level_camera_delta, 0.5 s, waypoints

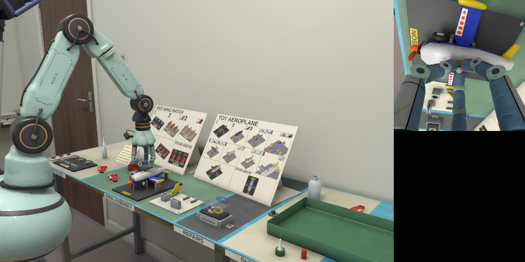R -215 423 1330, 1 100 0, 88 -1 48, 7, tips 0 -12 146, 10 5 147, -10 5 147. Base. Camera 518, 0 21 98, 100 2 0

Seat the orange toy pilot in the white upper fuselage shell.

R500508500500500500493t500504498i494497497m506497496 B500500500
